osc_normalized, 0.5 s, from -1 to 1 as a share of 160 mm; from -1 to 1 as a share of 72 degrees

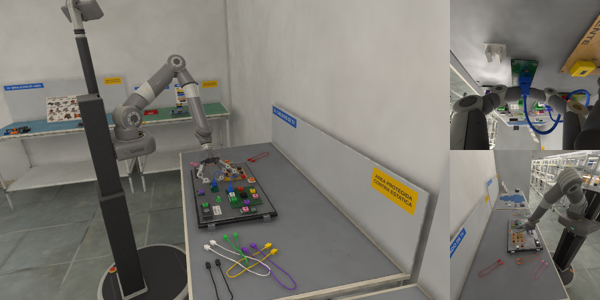R 387 -267 64, -11 -52 -84, 96 -27 4, 9, tips 0 -18 157, 30 125 156, 0 15 159, -30 126 156. Base. Camera -148 -1444 739, 43 83 -36, 87 -48 -6

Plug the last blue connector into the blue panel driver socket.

[0.000, 0.000, 0.000, 0.000, 0.000, 0.000, 0.60, 0.000, -0.188, 0.100, 0.000, -0.008, 0.010, 0.000, 0.276, 0.167, 0.000, -0.006, 0.006, 0.000, 0.000, 0.000]
